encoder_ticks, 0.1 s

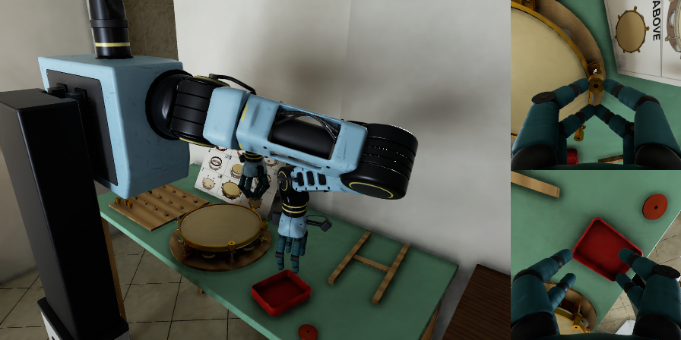R joints 69 67 -108 125 -121 66 43, 323 -243 112, 0 0 -100, -92 -39 0, 56, tips 19 -36 131, 19 36 131, -19 35 131, -19 -36 131. L joints 57 15 -75 68 -121 83 35, 513 62 116, 0 0 -100, 96 -27 0, 14, tips 19 15 130, 19 -15 132, -19 -7 128, -19 4 127. Torso joints 861. Base. Camera -268 -658 651, 68 62 -38, 67 -74 0
2828,2814,820,3471,675,2793,2537,56,19,-36,131,19,36,131,-19,35,131,-19,-36,131,2701,2219,1191,2824,669,2992,2447,14,19,15,130,19,-15,132,-19,-7,128,-19,4,127,861,0,0,2048

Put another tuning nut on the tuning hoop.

2828,2814,820,3471,675,2793,2537,55,19,-36,131,19,36,131,-19,36,131,-19,-36,131,2695,2220,1188,2822,666,2984,2447,0,19,3,126,19,6,122,-19,1,124,-19,-4,123,861,0,0,2048
